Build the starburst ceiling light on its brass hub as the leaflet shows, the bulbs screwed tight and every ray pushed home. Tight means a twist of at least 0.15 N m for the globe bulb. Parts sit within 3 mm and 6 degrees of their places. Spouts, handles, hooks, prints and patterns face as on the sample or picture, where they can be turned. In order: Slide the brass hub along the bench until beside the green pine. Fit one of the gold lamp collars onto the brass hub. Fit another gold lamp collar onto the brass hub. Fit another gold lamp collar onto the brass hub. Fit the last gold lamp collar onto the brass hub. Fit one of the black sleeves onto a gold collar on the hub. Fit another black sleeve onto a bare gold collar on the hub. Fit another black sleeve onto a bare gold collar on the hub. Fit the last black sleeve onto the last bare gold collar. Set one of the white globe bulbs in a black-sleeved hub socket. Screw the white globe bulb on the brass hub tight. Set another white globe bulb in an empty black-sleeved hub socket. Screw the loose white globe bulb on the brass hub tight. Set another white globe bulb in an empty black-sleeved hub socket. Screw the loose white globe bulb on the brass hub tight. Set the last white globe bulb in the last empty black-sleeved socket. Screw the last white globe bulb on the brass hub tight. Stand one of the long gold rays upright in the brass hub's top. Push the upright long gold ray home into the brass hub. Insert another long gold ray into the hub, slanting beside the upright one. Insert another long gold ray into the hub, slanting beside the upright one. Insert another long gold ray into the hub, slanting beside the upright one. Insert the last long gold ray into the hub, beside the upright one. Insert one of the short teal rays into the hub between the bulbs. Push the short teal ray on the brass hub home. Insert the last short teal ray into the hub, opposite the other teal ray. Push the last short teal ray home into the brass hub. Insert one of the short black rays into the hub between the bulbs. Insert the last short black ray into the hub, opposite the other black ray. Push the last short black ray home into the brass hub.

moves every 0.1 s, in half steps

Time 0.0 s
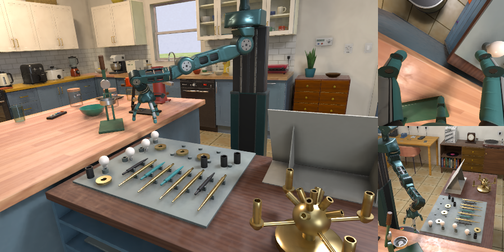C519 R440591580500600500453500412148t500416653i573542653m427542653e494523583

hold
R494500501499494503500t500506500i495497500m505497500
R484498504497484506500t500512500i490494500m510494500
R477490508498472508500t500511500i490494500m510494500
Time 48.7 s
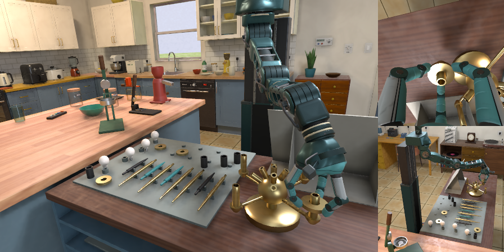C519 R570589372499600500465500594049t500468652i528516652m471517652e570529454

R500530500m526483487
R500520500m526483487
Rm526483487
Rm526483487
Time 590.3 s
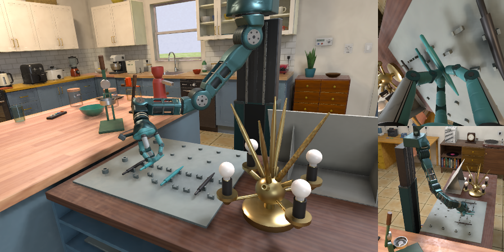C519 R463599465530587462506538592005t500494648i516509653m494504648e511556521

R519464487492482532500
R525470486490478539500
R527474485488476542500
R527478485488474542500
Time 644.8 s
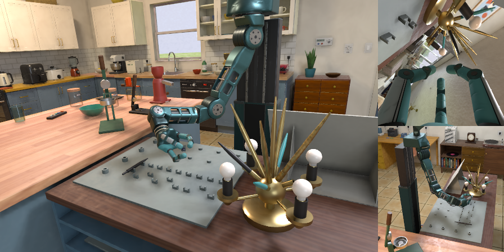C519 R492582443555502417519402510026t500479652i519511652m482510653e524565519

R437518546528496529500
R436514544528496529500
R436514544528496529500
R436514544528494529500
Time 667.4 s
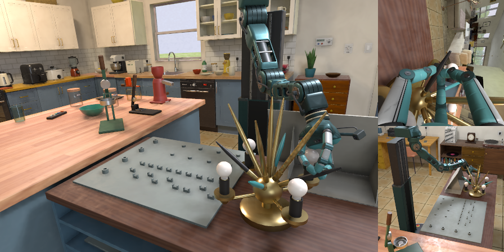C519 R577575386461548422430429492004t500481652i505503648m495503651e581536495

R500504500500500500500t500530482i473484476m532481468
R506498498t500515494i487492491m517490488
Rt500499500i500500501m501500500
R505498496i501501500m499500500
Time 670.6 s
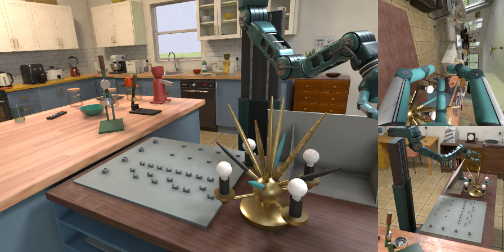C519 R611539377470540414428431494031t500476652i520512652m479512653e597523486

done
